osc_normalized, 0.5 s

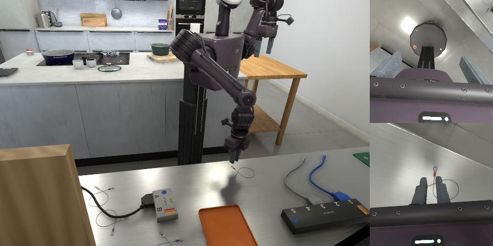R 419 -339 54, 0 0 -100, 15 99 0, 16. L 307 -18 445, 0 0 -100, 0 -100 0, 110. Base. Camera 777 -1061 655, -59 65 -49, 73 69 4

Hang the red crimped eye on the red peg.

[0.013, 0.039, -0.171, -0.005, 0.010, -0.034, 0.72, 0.000, 0.000, 0.000, 0.000, 0.000, 0.000, -1.00, 0.000, 0.000, 0.000]
